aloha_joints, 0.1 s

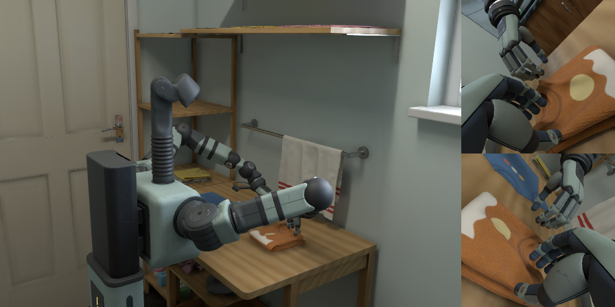R joints 118 39 52 100 15 -22 -85, 524 -72 67, 7 19 -98, 31 93 20, 32, tips 12 17 104, 18 62 105, 3 62 106, -11 62 102. L joints 123 31 40 95 0 -29 -81, 528 55 74, 4 -21 -98, -21 95 -21, 33, tips 12 -17 104, 18 -62 105, 3 -62 105, -11 -62 102. Torso joints 567. Base. Camera -518 -1143 726, 56 79 -25, 82 -58 1
[2.145, 0.537, 0.697, 1.659, 0.004, -0.515, -1.412, 0.40, 0.012, -0.017, 0.104, 0.018, -0.062, 0.105, 0.003, -0.062, 0.105, -0.011, -0.062, 0.102, 2.063, 0.687, 0.904, 1.749, 0.267, -0.381, -1.492, 0.40, 0.012, 0.017, 0.104, 0.018, 0.062, 0.105, 0.003, 0.062, 0.106, -0.011, 0.062, 0.102, 0.567, 0.000, 0.000, 0.000]

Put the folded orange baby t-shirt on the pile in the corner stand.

[2.101, 0.540, 0.691, 1.652, -0.033, -0.526, -1.460, 0.41, 0.012, -0.017, 0.104, 0.018, -0.062, 0.105, 0.003, -0.062, 0.105, -0.011, -0.062, 0.102, 2.015, 0.703, 0.908, 1.756, 0.234, -0.386, -1.549, 0.40, 0.012, 0.017, 0.105, 0.018, 0.061, 0.105, 0.003, 0.061, 0.106, -0.011, 0.062, 0.102, 0.567, 0.000, 0.000, 0.000]
